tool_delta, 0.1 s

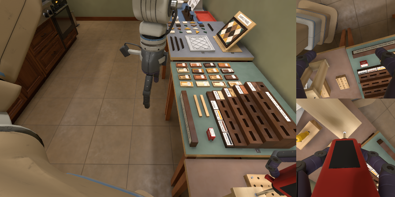R 287 330 66, 0 100 0, -65 -1 76, 34, tips 0 -27 145, 0 24 145. L 12 316 319, 0 100 -1, 26 1 97, 100, tips 0 59 146, 0 -58 146. Base. Camera 739, 0 74 67, 100 0 0

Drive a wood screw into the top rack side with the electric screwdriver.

R500499512499501502485t500539481i500448466 L500500500500500500499t500500500i500500500 B500500500
